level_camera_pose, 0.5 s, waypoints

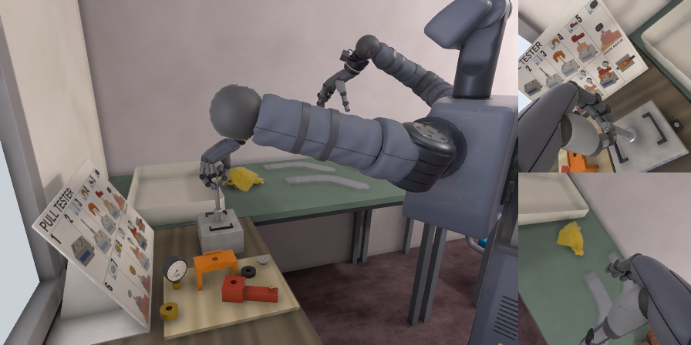R 260 139 1134, 0 100 0, -70 0 71, 96, tips 15 -12 123, 21 106 124, 4 106 125, -13 107 122, -28 104 102. L -123 310 832, 0 100 0, 96 0 29, 11, tips 15 -34 125, 24 -60 125, 6 -60 126, -10 -40 66, -21 -39 60. Base. Camera 505, 0 32 95, 100 1 0
R565535534500600500430500571096t500500500i500500500m500500500r500500500l500500500 L469578458500600500596500529011t500500500i500500500m500500500r500500500l500500500 B500500500

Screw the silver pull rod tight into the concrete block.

R565535533 L469578458500600500594500534005t500494500i500504501m500505500r500500499
